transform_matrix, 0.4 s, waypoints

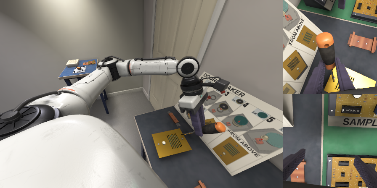R 345 -225 129, 0 0 -100, -51 -86 0, 128. L 443 55 170, 2 -48 -88, -100 -4 0, 26. Base. Camera 128 63 517, 53 57 -62, 73 -68 0
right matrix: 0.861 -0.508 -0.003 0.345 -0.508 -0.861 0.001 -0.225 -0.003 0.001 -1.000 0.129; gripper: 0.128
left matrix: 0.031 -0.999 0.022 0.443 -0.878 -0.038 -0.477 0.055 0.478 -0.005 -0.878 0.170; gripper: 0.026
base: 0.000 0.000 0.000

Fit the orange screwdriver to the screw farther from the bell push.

right matrix: 0.861 -0.508 -0.002 0.345 -0.508 -0.861 0.000 -0.225 -0.002 0.002 -1.000 0.130
left matrix: 0.124 -0.985 0.118 0.440 -0.706 -0.171 -0.687 0.080 0.697 0.002 -0.717 0.188; gripper: 0.000
